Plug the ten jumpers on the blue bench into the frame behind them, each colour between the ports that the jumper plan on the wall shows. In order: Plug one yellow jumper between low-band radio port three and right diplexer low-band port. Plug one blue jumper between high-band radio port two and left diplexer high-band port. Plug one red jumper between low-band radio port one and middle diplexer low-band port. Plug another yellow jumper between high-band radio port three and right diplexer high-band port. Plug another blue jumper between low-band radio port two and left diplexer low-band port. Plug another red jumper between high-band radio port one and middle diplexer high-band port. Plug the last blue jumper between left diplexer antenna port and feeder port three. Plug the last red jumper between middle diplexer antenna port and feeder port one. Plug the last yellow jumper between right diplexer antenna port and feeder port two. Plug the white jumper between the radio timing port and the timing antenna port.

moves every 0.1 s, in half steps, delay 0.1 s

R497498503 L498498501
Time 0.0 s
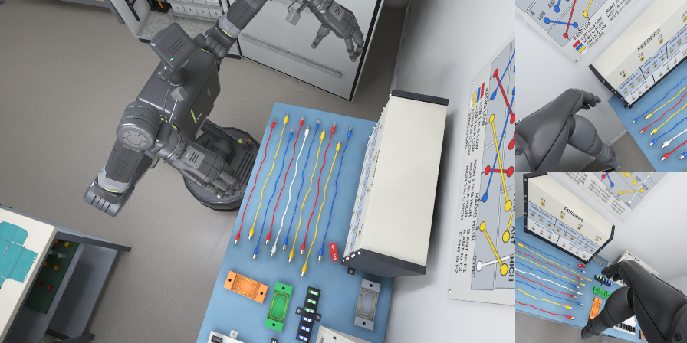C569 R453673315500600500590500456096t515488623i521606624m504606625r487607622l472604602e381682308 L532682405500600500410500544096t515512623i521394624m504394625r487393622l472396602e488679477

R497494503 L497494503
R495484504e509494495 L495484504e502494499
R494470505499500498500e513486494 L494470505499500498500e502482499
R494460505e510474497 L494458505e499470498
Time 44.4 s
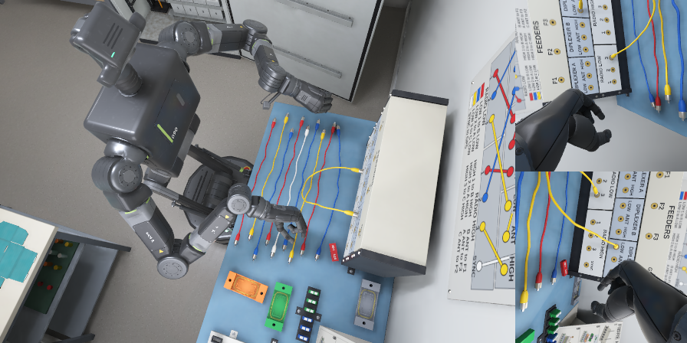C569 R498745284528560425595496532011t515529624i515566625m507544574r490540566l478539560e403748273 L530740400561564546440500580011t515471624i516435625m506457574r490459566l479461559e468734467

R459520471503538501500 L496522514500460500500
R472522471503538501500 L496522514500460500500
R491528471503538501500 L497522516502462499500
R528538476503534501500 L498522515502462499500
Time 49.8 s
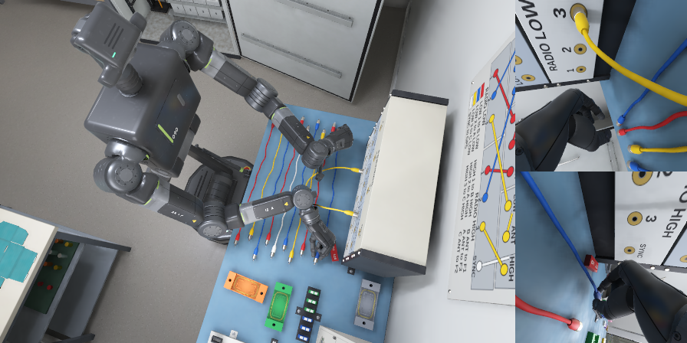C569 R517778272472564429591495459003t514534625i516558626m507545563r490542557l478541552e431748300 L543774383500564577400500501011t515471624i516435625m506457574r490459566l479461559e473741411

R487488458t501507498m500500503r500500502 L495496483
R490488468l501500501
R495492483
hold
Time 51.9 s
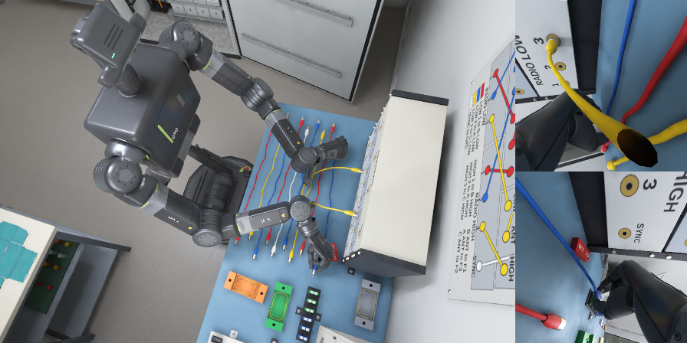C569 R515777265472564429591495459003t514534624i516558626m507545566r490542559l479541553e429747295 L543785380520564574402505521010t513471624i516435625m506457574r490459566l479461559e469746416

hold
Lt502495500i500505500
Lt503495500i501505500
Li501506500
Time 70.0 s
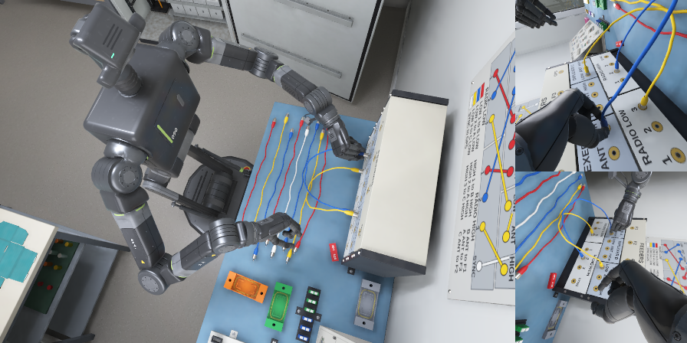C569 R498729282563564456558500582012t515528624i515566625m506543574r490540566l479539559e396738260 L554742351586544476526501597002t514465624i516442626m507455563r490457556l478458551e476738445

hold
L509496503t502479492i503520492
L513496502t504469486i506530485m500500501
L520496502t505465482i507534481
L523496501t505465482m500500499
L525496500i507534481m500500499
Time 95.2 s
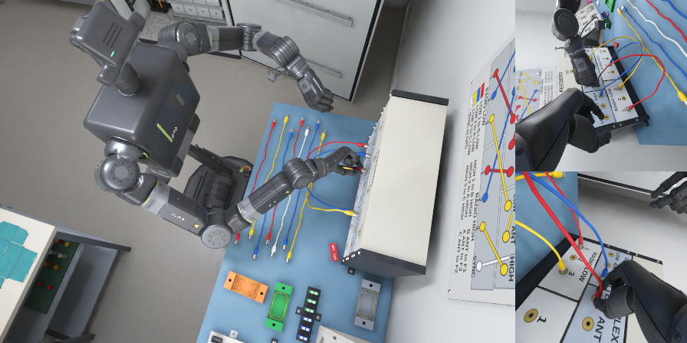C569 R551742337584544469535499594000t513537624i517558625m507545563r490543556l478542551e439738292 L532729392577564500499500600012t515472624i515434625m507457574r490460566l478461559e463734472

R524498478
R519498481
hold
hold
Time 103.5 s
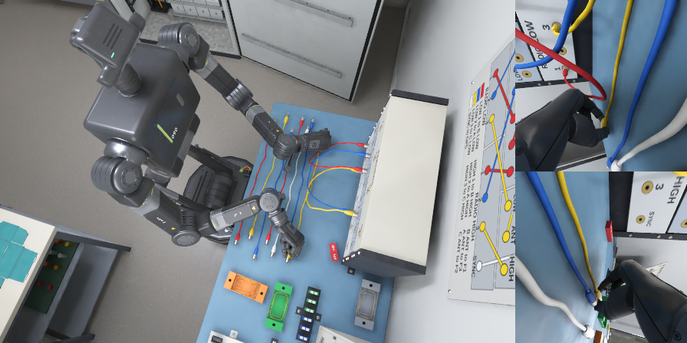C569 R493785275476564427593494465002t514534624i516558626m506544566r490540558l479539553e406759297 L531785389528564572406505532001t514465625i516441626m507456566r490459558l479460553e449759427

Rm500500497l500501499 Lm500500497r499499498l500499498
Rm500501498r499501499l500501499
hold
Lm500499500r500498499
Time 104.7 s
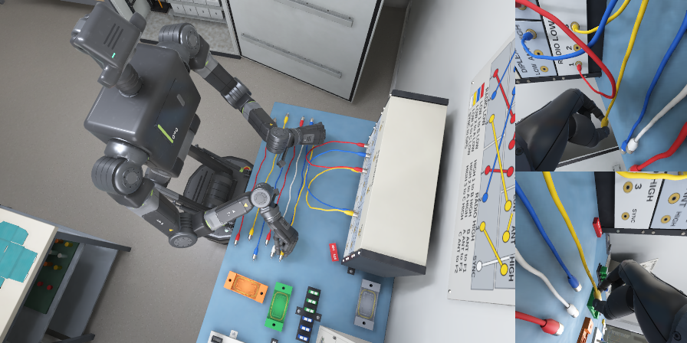C569 R486775278476565427593495465003t514534624i516558626m506545563r490543556l478542551e402759296 L523774391528564571406505533002t514465624i516441626m507455563r490457556l478459551e446760430

R410472528t502514496i502486495r500500499 L405472530t502487496i502513496e441514533
R426476525t502516495i503485495e442512522 L419476528t502485496i502515495e431514515
R443484518t502517494i503484494e449514539 L440484521t502483495i503516494l500500499e444512507
R468490510e468510531 L466490511t502482494i503517493
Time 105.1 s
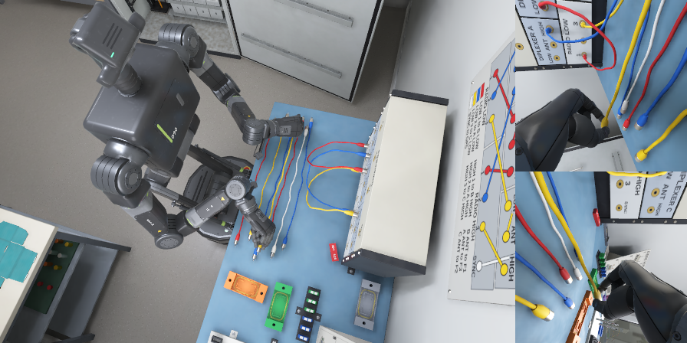C569 R468769283477565427593494465002t514534624i516558626m506545563r490543556l478542551e389762296 L504769397529564571406506533002t514465625i516441626m507455563r490457556l478458552e434763437

Rt502511497i501488496 Lt503485495i503515495
Rt501507498i500492497 Lt502489497i501510497
Rm500500501r500500501 Lt502491497i501509497
Lr500500501l501500501
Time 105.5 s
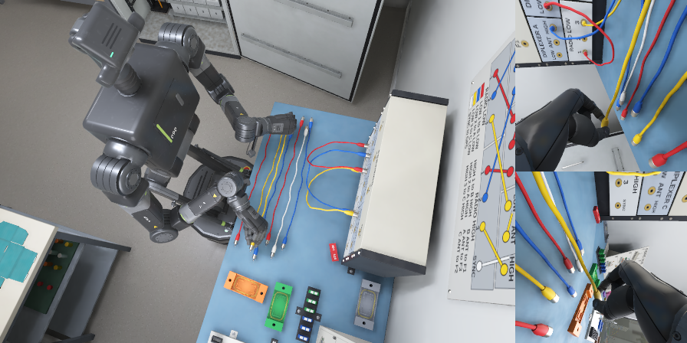C569 R463768285476564427593495465003t514534624i516558626m506545563r490543556l478542551e385763300 L499768399528564571406505533002t514465625i516441626m507455563r490457556l478458551e430764438

Rt502508498m500499501l501499501 Lm500500501
L501500502
R503500501 L503500503
hold
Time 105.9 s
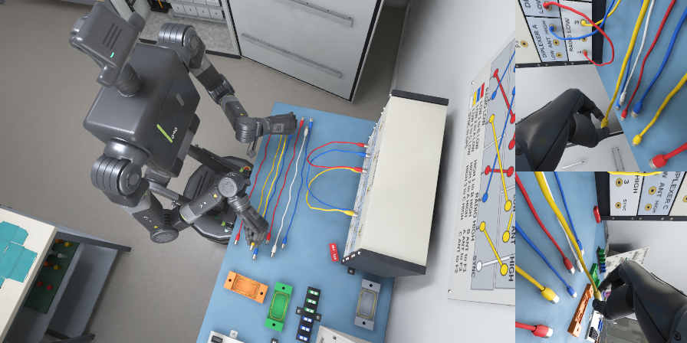C569 R464768285476564427593495464003t514533624i516558626m507544564r490543557l478541552e385763300 L499768399528564571406505533002t514465625i516441626m507455564r490457557l478459552e430764438

hold
L502500499
hold
hold
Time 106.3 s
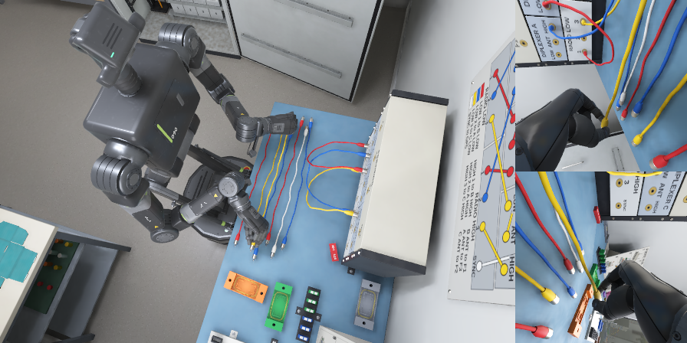C569 R464768285476564427593495464003t514533624i516558626m507544564r490543557l478541552e385763300 L500768399528564571406505533002t514465625i516441626m507455564r490457557l478459552e430764438

hold
hold
hold
hold
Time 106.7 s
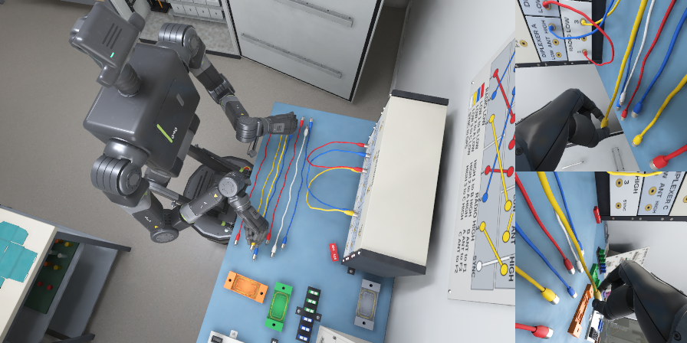C569 R464768285476564427593495464003t514533624i516558626m507544564r490543557l478541552e385763300 L500768399528564571406505533002t514465625i516441626m507455564r490457557l478459552e430764438

Rt500509498
hold
hold
hold
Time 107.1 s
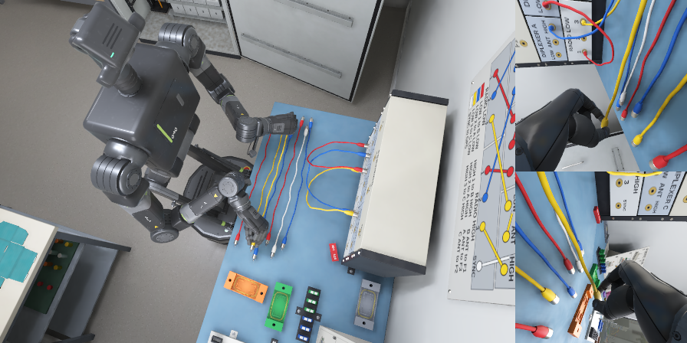C569 R464768285476564427593495464003t514534625i516558626m507544564r490543557l478541552e385763300 L500768399528564571406505533002t514465625i516441626m507455564r490457557l478459552e430764438

hold
hold
Lt500491497r500501500
R502496499 L502496499
R506482505500494500500 L502482493500506500500
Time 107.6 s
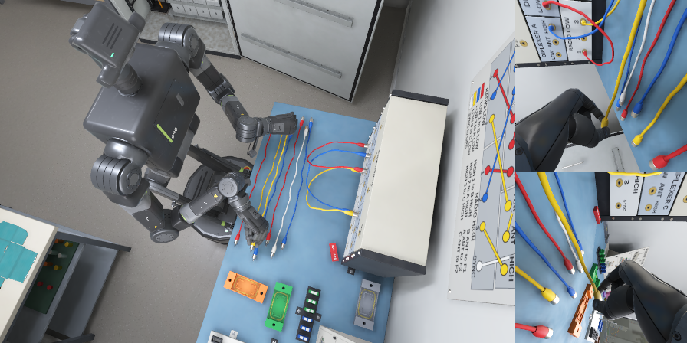C569 R464768285476564427593495464003t513534625i516558626m507544564r490543557l478541552e385763300 L500768399528564571406505533002t514465625i516441626m507455564r490457557l478459552e430764438

R512462511500484500500 L503462484500514500500
R520436517498474501500e516502512 L507434475500526500500
R526416521498466501500e529502512 L508414464501534502500
R529416520501464502500 L508416451503538501500
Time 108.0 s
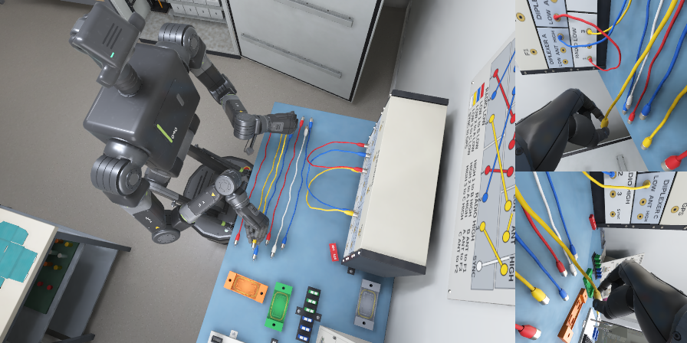C569 R467758287486564424597495477003t513534625i516558626m507544564r490543557l478541552e389763301 L501758395537564567411505545002t513465624i516441626m507455564r490458557l478459552e436763436

R533430511501462502500 L505434437502538499500
R536452495499460503500 L504458419502538499500
R539472484498462501500t502510496i502491497 L500478406501538502500
R539482477500462500500t502512496i502489497l500500499 L498488400501538502500e526490462
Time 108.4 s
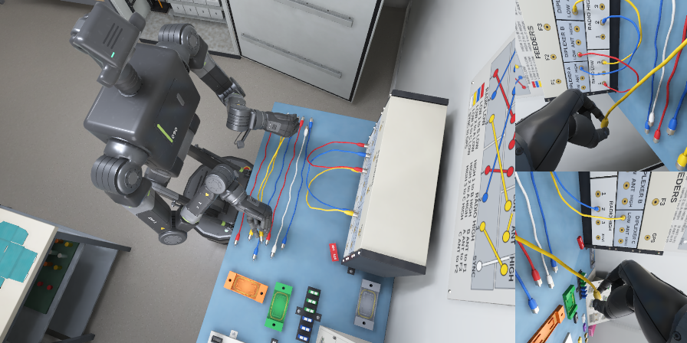C569 R474746289504564423600496502003t513534625i516558626m507544564r490543557l478541552e394761297 L502746383552563557424504565002t513465624i516441626m507455564r490458557l478459552e442762430

R537486478500460500500t502513496i502487496m500501499r500500499 L498490400500538500500t503489497i502510497
R540484479500460500500t502514496i502485495l500501499 L500490399500540500500t503487497i502512496r500499499
R540484479501462502500t502516495i502484494 L500492401501540502500t502486496i502514495m500500499
R539484477501462502500 L500492401501540502500t502484495i502515494
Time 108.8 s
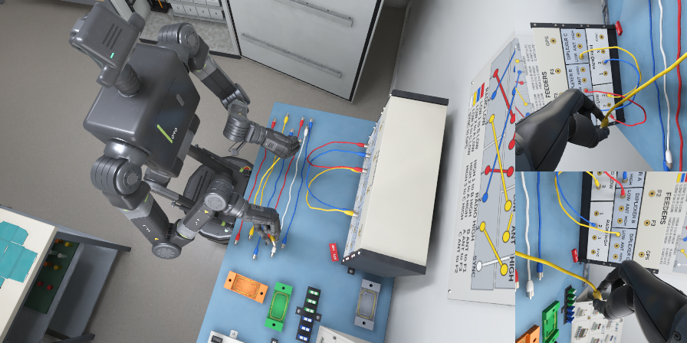C569 R484742284527563427594497533002t513534624i516558626m507545563r490543556l478542551e393755282 L503744358567563539448503586002t514465625i516441626m507455564r490457557l478459552e448759419

R540486479500460500500t503517494i503484494 L501492403500540500500t503483494i503517494l500500499e531482465
R540486479500460500500 L501490403500538500500t503482494e553472475
R540484479501460502500 L500490401501540502500e557466474
R540482479501460502500 L501490403499540503500e544468467
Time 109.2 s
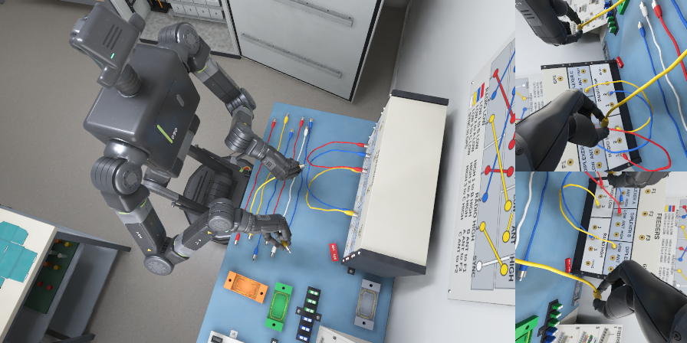C569 R493739279546563438582498558002t513535624i516558626m507545563r490543556l478542551e392747270 L503742336575563520474501596001t513464624i516442626m507455563r490457556l478459551e458754412

R541484479500460500500 L503492403499540503500
R539484477500460500500 L507496408500538500500
R539482477501460502500 L515502415500536500500e549458482
R540484479501460502500 L536524436499532503500e552460505
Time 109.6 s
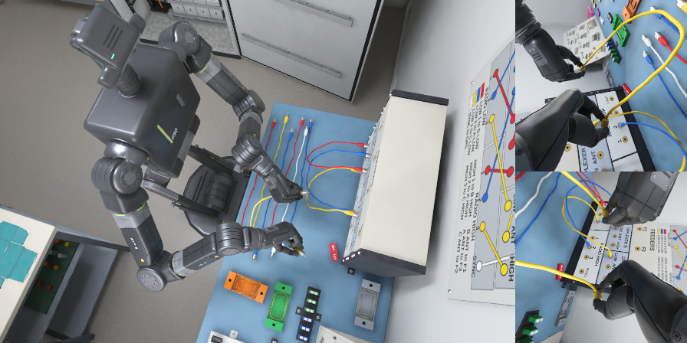C569 R501737275559563450565499576002t513535624i516558626m507545563r490543556l478542551e393740261 L503741317577563501498500600001t513464625i516441626m507455563r490457556l478459551e462749406

R540484481500462500500 L561546460499526503500
R538484482500464500500 L576562474499522503500
R533484483500468500500 L580566481498520501500
R520488490500478500500 L579568484498518501500
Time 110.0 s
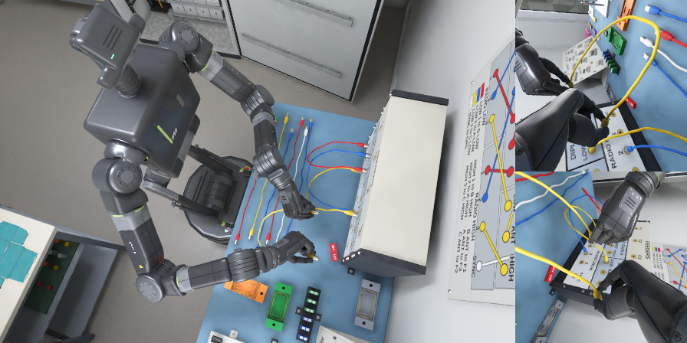C569 R510734270570564468542500591002t513535624i516558626m507545563r490543556l478542551e399731255 L514750305575564486518500598001t513464624i516441626m507455563r490457556l478459551e471742407

R510492497500488500500t503511497i501488496 L575566485500516500500
Rt503507498i501492497 L563554486500512500500
L549540491
Rm500499501r500500501l501499501 L534526495
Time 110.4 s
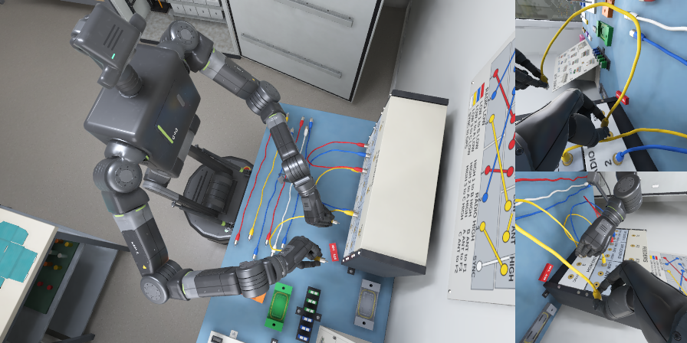C569 R513732269573564476532500595003t514534624i516558626m507545563r490543556l478542551e403729255 L529763300573565478529499596001t513464624i516441626m507455563r490457556l478459551e476737406

L521516500t503485495i502515494
R499498503 L509508501t503490497i501510496
Lt503491497i501509497
L499498503m500500501l501500501
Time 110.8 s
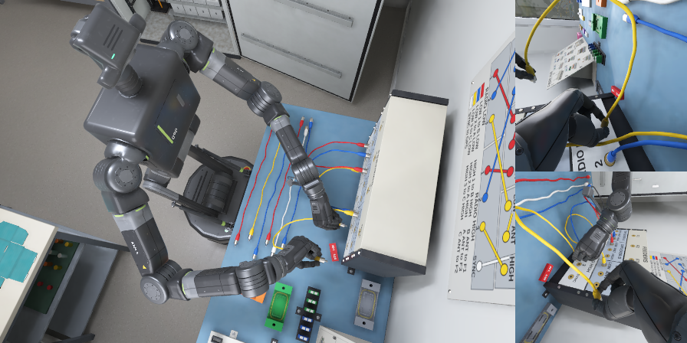C569 R513733269573564476532500595003t515534624i516558626m507544564r490543557l479541552e403729255 L534768299573564478530500596002t514465625i516441626m507455563r490457556l478459551e477735404

Lr500500501
Lt501491498
hold
R497496505 L499496503
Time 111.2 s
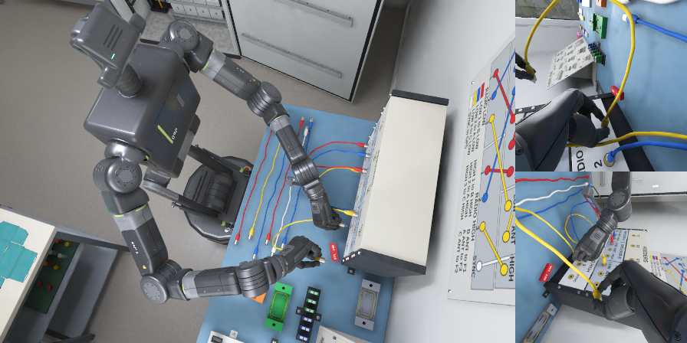C569 R513733269573564476532500595003t515534624i516558626m507544564r490543557l479541552e403729255 L534768299573564478530500596002t514465625i516441626m507455564r490457557l478459552e477735404

L497496505
hold
hold
hold
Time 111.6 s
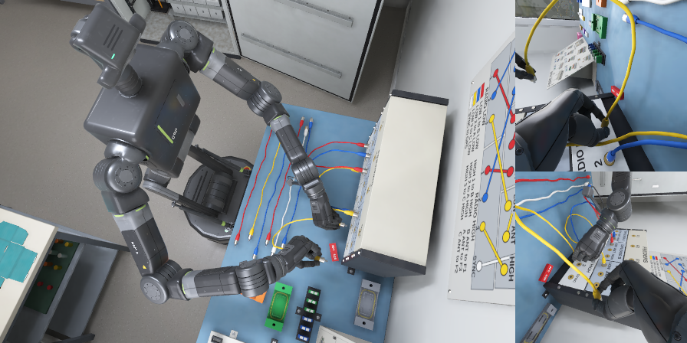C569 R513732269573564476532500595003t515534624i516558626m507544564r490543557l479541552e402729255 L534768300573564478530500596002t514465625i516441626m507455564r490457557l479459552e477735404

L504496499500498500500
L509494495501496502500
L513494494
Rt501509498 L513496496
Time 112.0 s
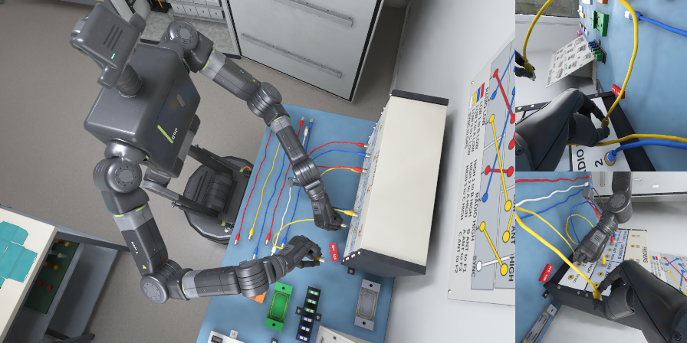C569 R513732269573564476532500595003t515534624i516558626m507544564r490543557l479541552e402729255 L536767299573565479528500596002t514465625i516441626m507455564r490457557l479459552e477734403

L512496498499498498500
L508496499498498492500
L505498503492496482500t501489497i501510497r500501500
L506500505489496472500t501488496i502512496r500500499
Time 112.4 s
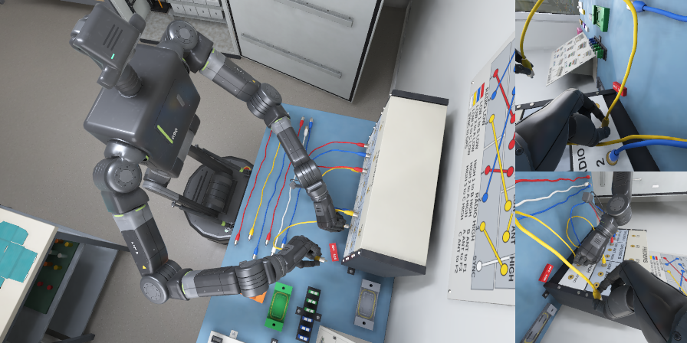C569 R513732269573564476532500595002t514534625i516558626m507544564r490543557l479541552e402729255 L538767298575563479527500596002t515465625i516441626m507455564r490457557l479459552e477733401

L504502507490496469500t501486496i502513496m499500499e474534510
L506500506491496471500t501485495i502515495e479526507
L506498506494498481500t501484494i502516494m500500499l500500499
Lt501482494i502518494
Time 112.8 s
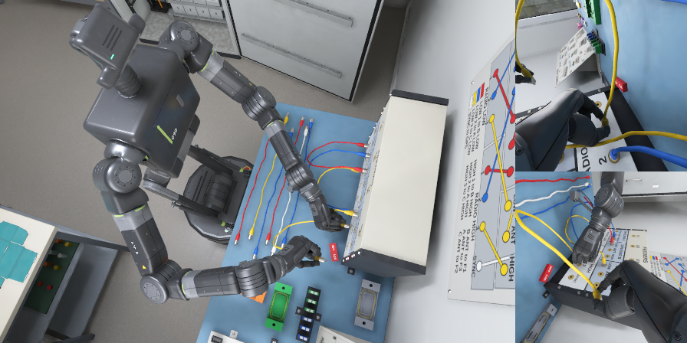C569 R513732269573564476532500595002t514534625i516558626m507544564r490543557l479541552e403729255 L538767298586546478525501597002t516464625i516441626m506455563r490457557l479459551e472740403

Li502518493
hold
hold
hold
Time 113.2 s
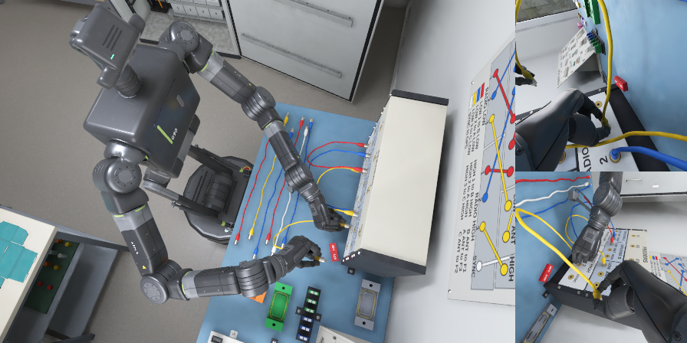C569 R513732269573564476532500595002t514534625i516558626m507544564r490543557l479541552e403729255 L538767298587544477525502597001t516465625i516442626m507455563r490457556l478459551e472741403

L512496505
L516496505t502473489i505526489m500500501l500500501
L523494505t504463481i507534481
L527496506i507535481
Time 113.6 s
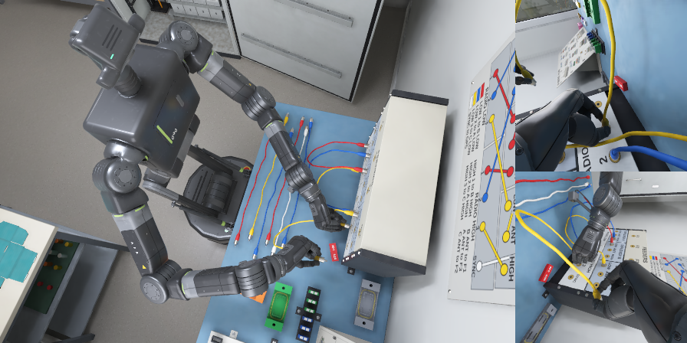C569 R513732269573564476532500595002t514534625i516558626m507544564r490543557l479541552e403729255 L538767298587544477525502597001t516465625i516442626m507455563r490457556l478459551e472740403

L529498506
L532498507i507535480m500500499l500500499
L532498507
R505500503
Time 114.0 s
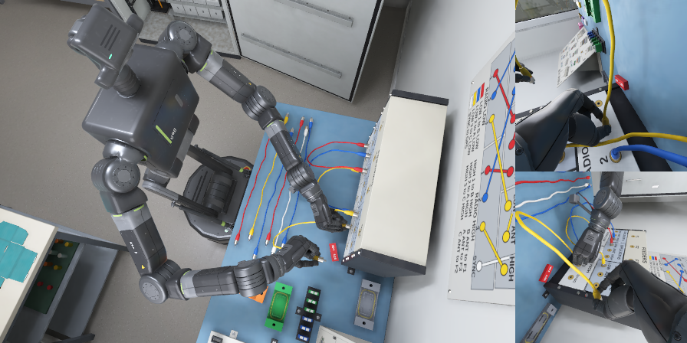C569 R512732269573564476532500595002t514534625i516558626m507544564r490543557l479541552e403729255 L539766298586544476525502597000t518463625i516442626m507455563r490457556l478459551e473739403

hold
hold
L518500509t501466483i506532483
L513500507t501469485i506530485
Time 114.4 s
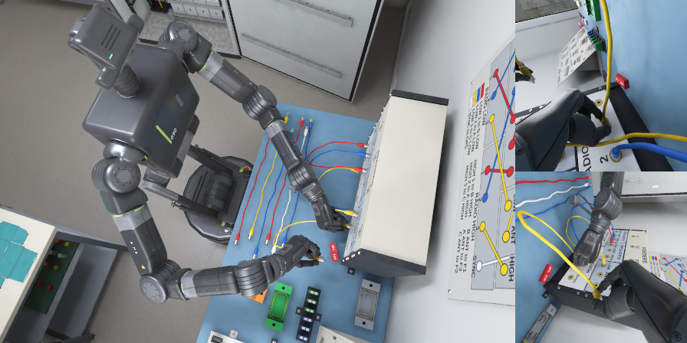C569 R512732269573564476532500595002t514534625i516558626m507544564r490543557l479541552e403729255 L540766298586544476526502597000t518464625i516442625m507455563r490457556l478459551e474738403

L506498505t500477490i504522490m500500502r500501502l501500501
L499498504t498494497i501505497m500501504r500504504l501501503e500500500
L497496503t497506500i499494500m500503508r500502508l501502507e504496501
L495494504500500500500t497508500i499492500m499501508r500501507l500501505e507494502
